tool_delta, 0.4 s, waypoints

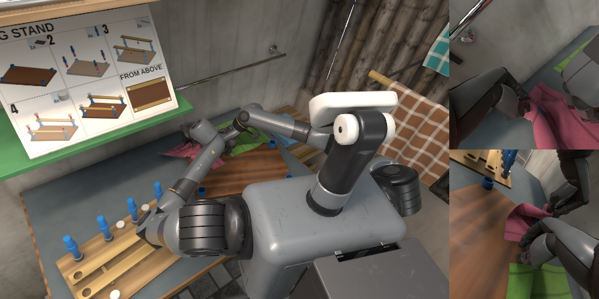R 55 896 863, 0 100 1, -98 1 -18, 10, tips 17 34 123, 25 60 124, 6 61 125, -14 60 121. L -76 842 866, -7 99 14, 47 16 -87, 0, tips 15 -32 123, 23 -46 123, 6 -46 123, -13 -48 121. Base. Camera 1730, 5 71 70, 100 -7 0

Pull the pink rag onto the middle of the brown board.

R499499515500500500499t500502499i500504501m500499500r500500500 L517477509493499493500t505473489i499515492m500506497r500500500 B500500500
